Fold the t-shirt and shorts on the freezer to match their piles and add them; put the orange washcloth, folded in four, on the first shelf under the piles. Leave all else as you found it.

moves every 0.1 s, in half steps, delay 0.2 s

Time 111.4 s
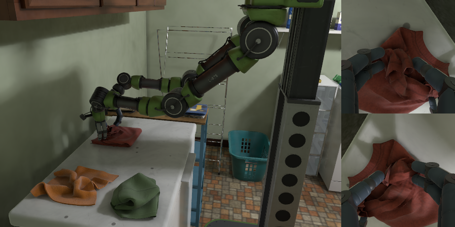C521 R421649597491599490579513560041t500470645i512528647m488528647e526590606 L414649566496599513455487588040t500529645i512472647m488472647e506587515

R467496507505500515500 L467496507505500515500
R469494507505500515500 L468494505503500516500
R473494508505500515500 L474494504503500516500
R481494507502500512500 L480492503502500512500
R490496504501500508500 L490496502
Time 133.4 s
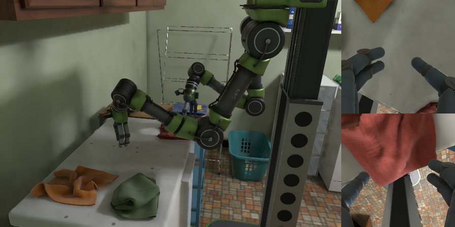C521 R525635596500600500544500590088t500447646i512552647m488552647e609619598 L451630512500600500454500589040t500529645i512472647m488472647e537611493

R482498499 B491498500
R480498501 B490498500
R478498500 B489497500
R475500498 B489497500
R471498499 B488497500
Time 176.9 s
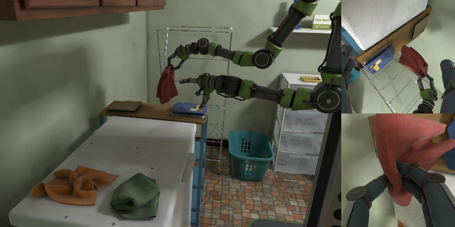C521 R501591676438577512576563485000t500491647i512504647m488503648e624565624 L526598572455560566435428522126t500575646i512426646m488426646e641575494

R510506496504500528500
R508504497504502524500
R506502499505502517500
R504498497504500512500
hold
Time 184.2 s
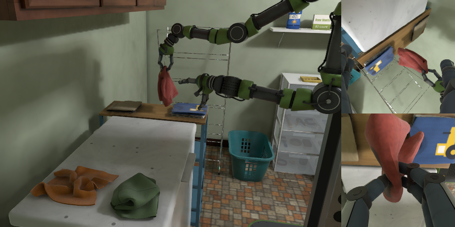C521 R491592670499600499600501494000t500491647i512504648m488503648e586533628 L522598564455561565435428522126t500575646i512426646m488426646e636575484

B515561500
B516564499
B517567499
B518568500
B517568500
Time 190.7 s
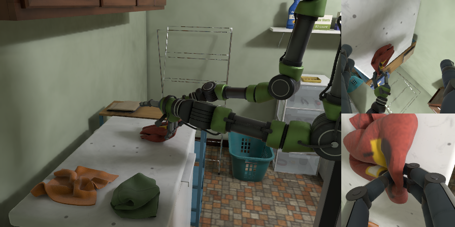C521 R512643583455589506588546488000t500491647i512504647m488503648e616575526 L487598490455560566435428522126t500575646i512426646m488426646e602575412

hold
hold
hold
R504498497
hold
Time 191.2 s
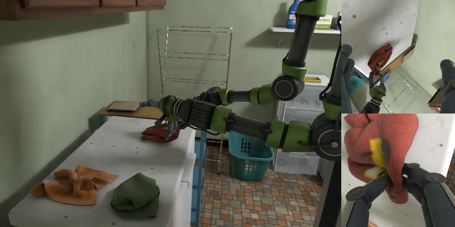C521 R513644583454588506588547488000t500491647i512504647m488503648e617575525 L487598490455560566435428522126t500575646i512426646m488426646e602575412

hold
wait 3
R502498498500500502500
R506502497501500506500
R513506496502500512500
R523514494503502520500
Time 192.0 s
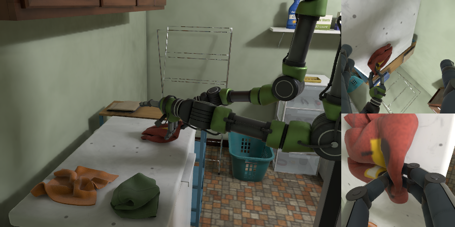C521 R513644583453588507587548488000t500491647i512504647m488503648e618575525 L487598490455560566435428522126t500575646i512426646m488426646e602575412

R529518493504502526500
R533520493505502530500
R535520492505502530500
R535520492505504532500
R535520492505504532500
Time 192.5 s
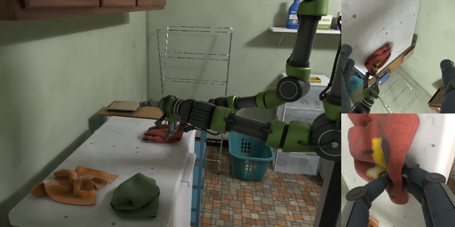C521 R518648582438578509577563489000t500491647i512504647m488503648e622575522 L487598490455560566435428522126t500575646i512426646m488426646e602575412

R535518492505504532500
R534516495505504532500
R533516493505504532500
R536516494507504531500
R535516492507504531500
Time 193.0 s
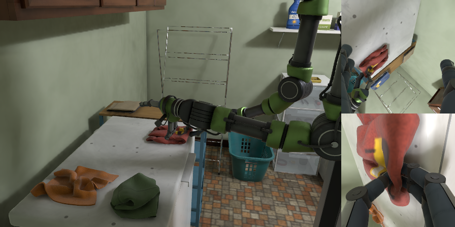C521 R525652581422561513560579489000t500491647i512504647m488503648e622575522 L487598490455560566435428522126t500575646i512426646m488426646e602575412

R535514492507504529500
R529512493504502526500
R523508494503502520500
hold
hold
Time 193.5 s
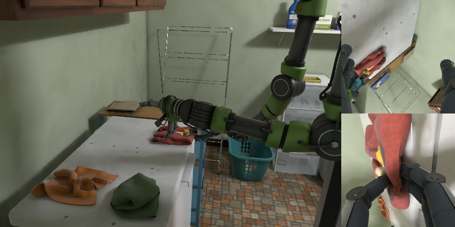C521 R532654579411542518542591492000t500491647i512504647m488503648e616574530 L487598490455560566435428522126t500575646i512426646m488426646e602575412

hold
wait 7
Rt500514494i500490496m500490495
Rt500500497i500504499m500505498
Rt500483499i500519500m500518499
Rt500478499i500524499m500523499
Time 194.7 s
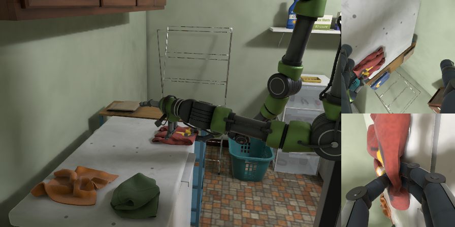C521 R532655579411541518540591492000t500491647i512504647m488503648e615574531 L487598490455560566435428522126t500575646i512426646m488426646e602575412

Rt500476500i500523500m500523500
Rt500487500i500516500m500518500
Rm500510500
hold
hold
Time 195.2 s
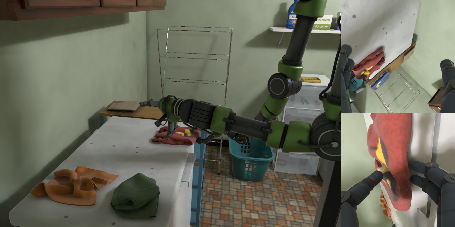C521 R532655579411541518540591492047t500466646i512531647m488530647e615574531 L487598490455560566435428522126t500575646i512426646m488426646e602575412

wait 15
R508506497503500504500
R517508495503500508500
R531506493
R543500493
R551496490500500500500
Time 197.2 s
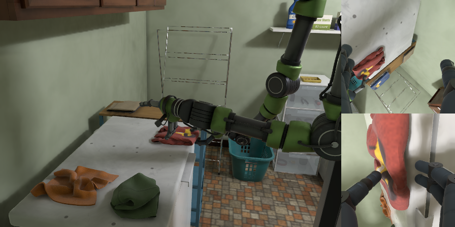C521 R534656579410538518538592493050t500466646i512533647m488533647e613573535 L487598490455560566435428522126t500575646i512426646m488426646e602575412

R553494487500500498500
R553492487499500496500
R551492488
R543492489
R533494493500500498500
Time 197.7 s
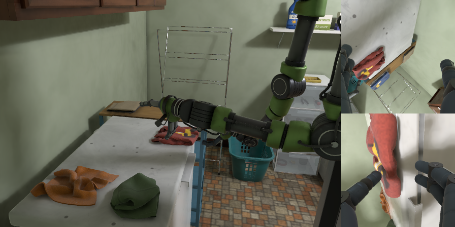C521 R544655577410539518539592493050t500466646i512533647m488533647e620575525 L487598490455560566435428522126t500575646i512426646m488426646e602575412

R519498495
hold
hold
hold
hold
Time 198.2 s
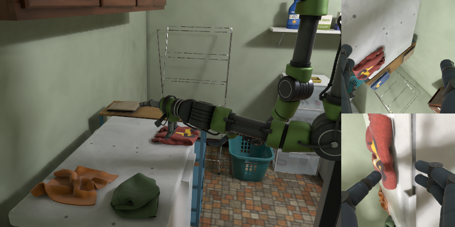C521 R550654576410540518540591492050t500466646i512533647m488533647e622575521 L487598490455560566435428522126t500575646i512426646m488426646e602575412

hold
R502498500
hold
R502498502
hold
R502498500
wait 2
R499486492500494500500t500505500i500494500m500495500 L502498502498502500500t500495499i500506500m500505500
R496472487500486500500 L501496504496506501500
R494452477500474500500t500505500m500495500 L501494508494510503500t500496500i500505500m500505500
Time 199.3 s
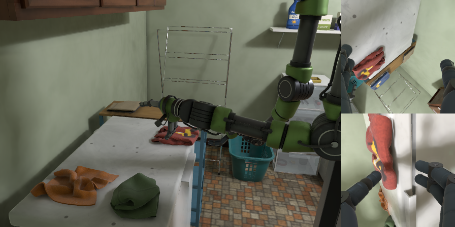C521 R550654576410540517540591493049t500467646i512532647m488532647e622575521 L487598490455561566435428522126t500574646i512427647m488427647e602575412

R489436469502466500500t500505500i500494500m500495500 L500492510492514503500t500495500i500505500m500505500
R484428462502460498500t500505500i500494500m500495500 L502492512490516504500t500494500i500505500m500505500
R476424461501458496500t500505500i500494500m500495500 L502492512490516504500t500495500i500505500m500505500
R470426462501458494500t500505500i500494500m500495500 L502494510490516502500t500495500i500505500m500504500
R465428461501458494500t500505500i500494500m500495500 L502494510490518502500t500495500i500505500m500504500
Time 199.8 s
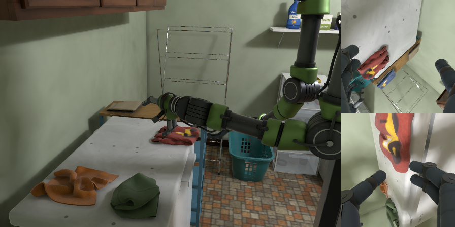C521 R546640568410543493542590505031t500475646i512522647m488524647e625575513 L487597493461564566439428534110t500564646i512437647m488436647e598575414

R459432460503458493500t500505500i500494500m500495500 L501494508488518502500t500495500i500505500m500504500
R453436461503458491500t500505500i500494500m500495500 L503496506488516502500t500495500i500505500m500504500
R449442462504460489500t500505500i500494500m500495500 L503494506488516502500t500495500i500505500m500504500
R445448462504460487500t500505500i500494500m500495500 L503496504488516502500t500495500i500505500m500505500
R445454460506462487500t500505500i500494500m500495500 L503496504486518502500t500495500i500505500m500505500
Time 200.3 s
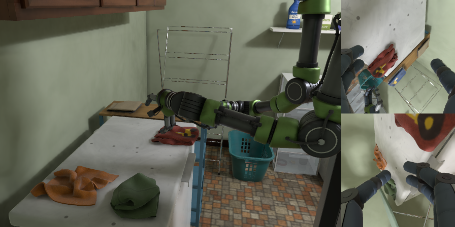C521 R537627560418549469545587519017t500482646i512515647m488517647e626575513 L487596495468569565445430546098t500558646i512444647m488442647e594575416

R445458460506462485500t500505500i500494500m500495500 L500496502486518502500t500495500i500505500m500505500
R445462460508462485500t500505500i500494500m500495500 L500496500486518502500t500495500i500505500m500505500
R447466460509462482500t500505500i500494500m500495500 L501498496486516500500t500495500i500505500m500505500
R449468460511464480500t500505500i500496499m500495500 L503498493484516501500t500495500i500505500m500505500
R451470461511466480500t500505500m500495500 L503498491484516499500t500495500i500505500m500505500
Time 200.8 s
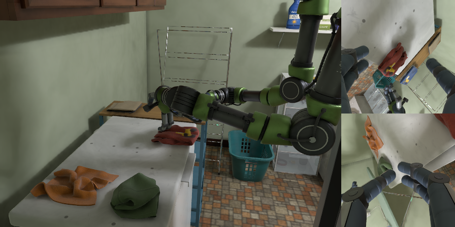C521 R525619551437560451547580537002t500489646i512507647m488510647e622575521 L487596495475575561453435560084t500550646i512451647m488449647e589574418

R453472461513468480500t500501499i500498499m500499499 L502498489482518499500t500495500i500505500m500505500
R455472459515470479500t500504498i500496499m500497499 L500496488482518499500t500495500i500505500m500505500
R453472459519470477500t500508496i500493497m500494497 L501498484482518499500t500495500i500505500m500505500
R451470459520472476500t500512494i500490495m500491496 L501498482482518499500t500495500i500505500m500505500
R453468457522474476500t500509496i500493496m500494497 L500498478480518499500t500495500i500505500m500505500
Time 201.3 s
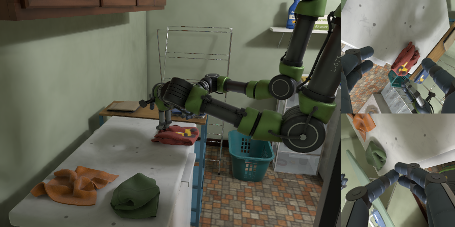C521 R515613542461574445548567556000t500494644i512503646m488505646e613574529 L487596493483583553461444573069t500543646i512458647m488456647e584573419

R458468454524478476500t500501500i500499499m500500501 L500496476477518498500t500495500i500505500m500505500
R461466450527480477500t500500501i500499500m500501501 L501494469475518498500t500495500i500505500m500505500
R463462447529484477500i500499500 L502494465475518496500t500495500i500505500m500505500
R462456441533488478500 L501492457473520494500t500495500i500505500m500505500
R461448437535492480500t500501499 L500492451470520493500t500495500i500505500m500505500
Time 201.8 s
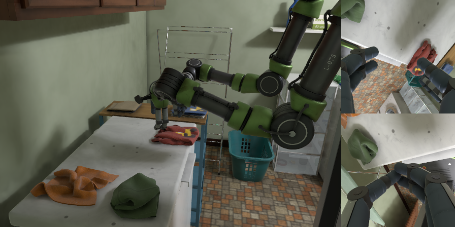C521 R506607532484588456547546575000t500495645i512503646m488505646e600572532 L487596487491591540471459586055t500536646i512465647m488463647e577572421

R460442427536498484500 L499488445468520493500t500495500i500505500m500505500
R461442423535504488500 L499486441468518491500t500495500i500505500m500505500
R470448430529506491500 L499484445472516492500t500495500i500505500m500505500
R479458445524506496500 L501486457479512493500t500495500i500505500m500505500
R491474467 L502490473487506496500t500495500i500505500m500505500
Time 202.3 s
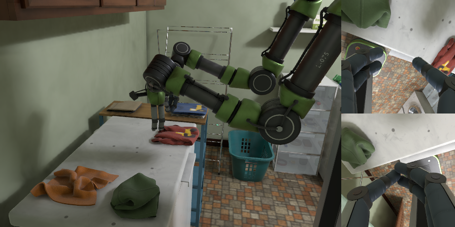C521 R497596518496598481550519584000t500495644i512503646m488505646e590569528 L487594476500598520483481597041t500529646i512471647m488469647e569569423

Lt500495500i500505500m500505500
R502496498500502500500 Lt500495500i500505500m500505500
Lt500495500i500505500m500505500
Lt500495500i500505500m500505500
Lt500495500i500505500m500505500
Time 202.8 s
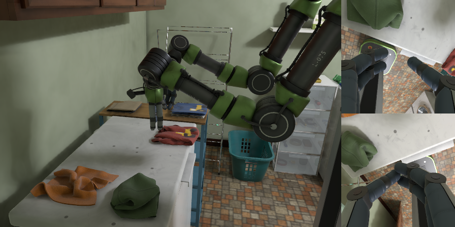C521 R496593514497599486552513584000t500495644i512503646m488505646e588568526 L487593472503599514485486598025t500521646i512479647m488477647e567568423

Lt500495500i500505500m500505500
Lt500495500i500505500m500505500
Lt500495500i500505500m500505500
Lt500495500i500505500m500505500 B500499500
Lt500495500i500505500m500505500 B500494500
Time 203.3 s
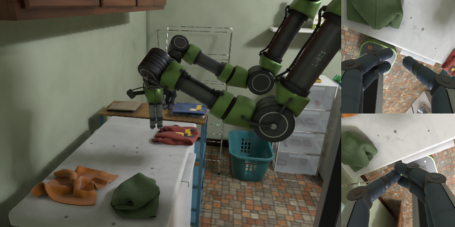C521 R496593514497599486552513584000t500495644i512503646m488505646e588568526 L487593472503599514485486598011t500513646i512486647m488484647e567568423

Lt500495500i500505500m500505500 B500485500
Lt500495500i500505500m500505500 B499475500
Lt500495500i500505500m500505500 B499465500
L506498511t500497500i500505500m500506500 B499457500
Lm500506500 B499449500
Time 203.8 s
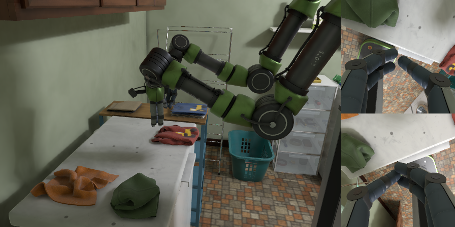C521 R497593522497599487552513584000t500495644i512503646m488505646e590568535 L489593480503599515485486598000t500507646i512492647m488490647e569568432

Lt500496499i500503499m500503499 B498444500
Lt500494497i500505498m500504498 B498439500
Lt500494497i500505498m500504498 B498436500
Lm500503498 B498433500
Lt500499499i500502499m500501499 B498432500
